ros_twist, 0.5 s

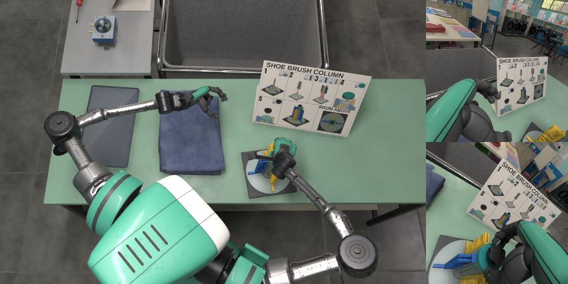R 477 -119 229, 0 -1 -100, 97 26 0, 44, tips 15 17 124, 24 76 125, 6 76 125, -10 40 66, -21 39 59. L 515 143 291, 13 -76 -63, -99 -17 0, 60, tips 15 -9 124, 24 -84 125, 6 -84 125, -10 -40 66, -22 -39 60. Base. Camera -36 -137 1531, 32 17 -93, 50 -86 1

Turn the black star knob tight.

right_twist: {linear: {x: 0.006, y: -0.001, z: 0.004}, angular: {x: 0.00, y: 0.00, z: 1.37}}
right_gripper: {position: 0.043}
right_thumb: {thumb_x: 0.000, thumb_y: 0.000, thumb_z: 0.000}
right_index: {index_x: 0.000, index_y: 0.000, index_z: 0.000}
right_middle: {middle_x: 0.000, middle_y: 0.000, middle_z: 0.000}
right_ring: {ring_x: 0.000, ring_y: 0.000, ring_z: 0.000}
right_little: {little_x: 0.000, little_y: 0.000, little_z: 0.000}
left_twist: {linear: {x: 0.000, y: 0.000, z: 0.000}, angular: {x: 0.00, y: 0.00, z: 0.00}}
left_gripper: {position: 0.061}
left_thumb: {thumb_x: 0.000, thumb_y: 0.000, thumb_z: 0.000}
left_index: {index_x: 0.000, index_y: 0.000, index_z: 0.000}
left_middle: {middle_x: 0.000, middle_y: 0.000, middle_z: 0.000}
left_ring: {ring_x: 0.000, ring_y: 0.000, ring_z: 0.000}
left_little: {little_x: 0.000, little_y: 0.000, little_z: 0.000}
cmd_vel: {linear: {x: 0.000, y: 0.000}, angular: {z: 0.000}}
